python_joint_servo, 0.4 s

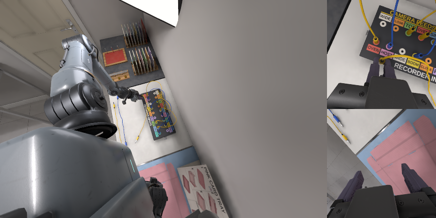R joints -48 14 -32 132 -20 -90 -1, 39 -54 228, -22 17 -96, 78 -57 -28, 94. L joints 8 82 -96 93 29 -14 87, 206 558 123, 51 8 -86, 5 -100 -6, 15. Torso joints 705. Head 64 68. Camera 185 51 993, 16 34 -93, 90 -44 0
right.servo_j([-0.840, 0.244, -0.564, 2.304, -0.354, -1.570, -0.018])
right.gripper.move(0.094)
left.servo_j([0.141, 1.434, -1.670, 1.622, 0.506, -0.247, 1.510])
left.gripper.move(0.015)
torso.move(0.705)
head.move(1.116, 1.187)

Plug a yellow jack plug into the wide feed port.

left.servo_j([0.274, 1.354, -1.649, 1.517, 0.459, -0.276, 1.674])
left.gripper.move(0.000)
